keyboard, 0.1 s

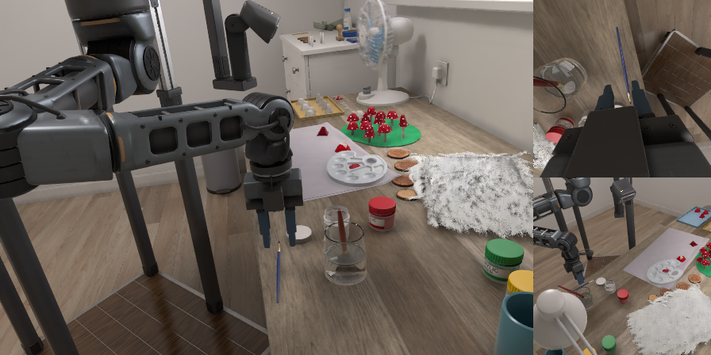R -22 402 607, 0 100 -2, -100 0 4, 34. Camera 469, -5 42 91, 99 11 0

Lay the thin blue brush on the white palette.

> a1 f2 w1
